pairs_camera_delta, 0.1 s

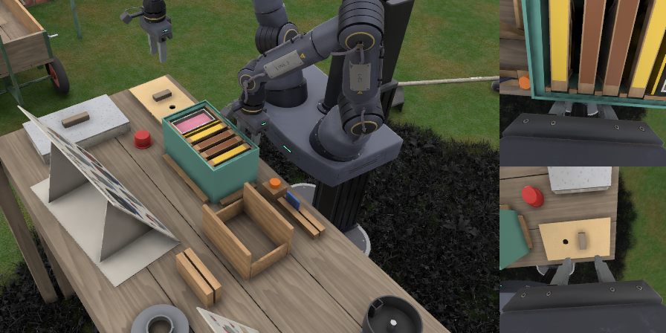R -281 -346 1556, -4 71 71, -61 -58 54, 45. L -7 -66 1420, -9 73 68, -61 -58 54, 49. Base. Camera 1049, 4 -71 -71

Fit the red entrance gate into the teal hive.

R: position x=+0 y=+0 z=+0 | L: position x=+0 y=+4 z=+4 rotation rx=+0.0 ry=-0.1 rz=+0.0 grip=-6 | base forward=+0 left=+0 turn_left=+0.0
